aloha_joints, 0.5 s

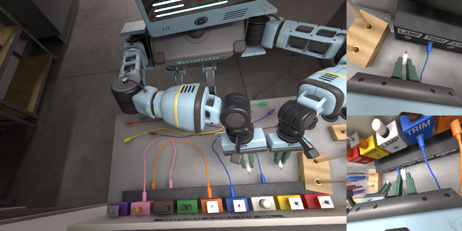R joints 145 1 -90 75 -97 74 -98, 612 107 172, 50 24 -83, -1 -96 -28, 12. L joints 143 52 -104 111 -105 72 -119, 596 255 60, 49 1 -87, -1 -100 -1, 12. Torso joints 275. Base. Camera 676 -50 734, -41 -10 -91, 5 99 -14
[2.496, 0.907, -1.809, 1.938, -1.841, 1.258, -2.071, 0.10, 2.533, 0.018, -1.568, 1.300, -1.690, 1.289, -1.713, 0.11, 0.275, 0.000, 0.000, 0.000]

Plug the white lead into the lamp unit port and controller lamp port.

[2.476, 0.853, -1.839, 1.830, -1.841, 1.200, -2.112, 0.00, 2.493, -0.064, -1.567, 1.062, -1.679, 1.249, -1.885, 0.00, 0.274, 0.000, 0.000, 0.000]
